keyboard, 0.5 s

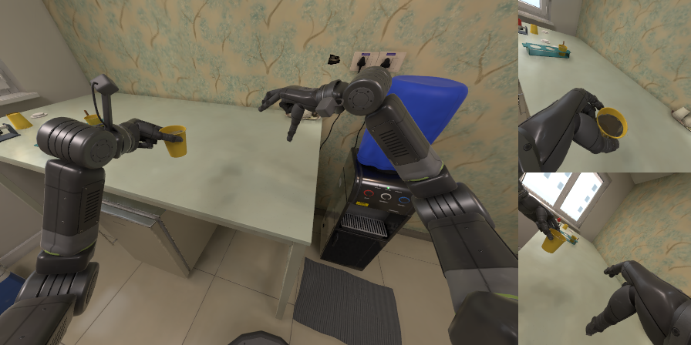R 49 196 466, -40 85 35, -63 -53 56, 96, tips 15 -12 123, 23 104 125, 6 106 125, -10 41 67, -22 39 59. L -255 227 454, 58 50 64, 74 0 -67, 37, tips 15 -7 125, 15 -75 126, 6 -42 66, -10 -41 61, -21 -40 55. Base. Head -8 38. Camera 1430, 0 63 78, 100 0 0

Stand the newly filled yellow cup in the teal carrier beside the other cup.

R> a3 w1 L> a3 f1 x14 B 32 70 -0.2
